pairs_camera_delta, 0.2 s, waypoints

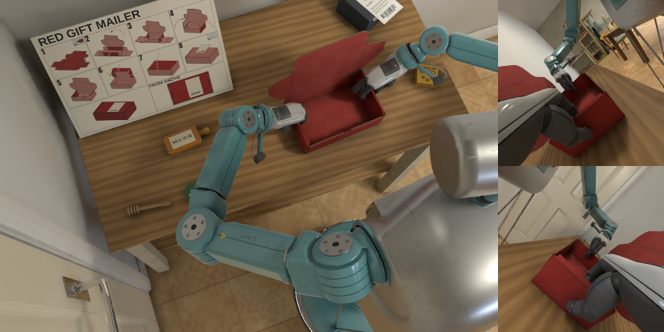R 300 -185 1438, -29 37 88, -87 28 -40, 12, tips 16 25 124, 18 48 120, 5 55 70. L 119 -105 1405, 23 16 96, -87 47 13, 0, tips 15 -36 125, 16 -57 125, 6 -46 62. Base. Camera 2139, 1 -29 -96

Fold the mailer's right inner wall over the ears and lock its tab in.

R: position x=+7 y=+3 z=+14 rotation rx=+0.4 ry=+3.7 rz=-1.0 grip=-12 thumb thumb_x=+2 thumb_y=+32 thumb_z=-11 index index_x=+2 index_y=-9 index_z=-5 middle middle_x=+0 middle_y=-7 middle_z=-1 | L: position x=-1 y=+1 z=+3 rotation rx=-0.7 ry=-0.6 rz=+0.5 grip=-1 thumb thumb_x=+3 thumb_y=-9 thumb_z=-3 index index_x=+1 index_y=+10 index_z=-3 middle middle_x=+0 middle_y=+1 middle_z=+1 | base forward=+0 left=+0 turn_left=+0.0
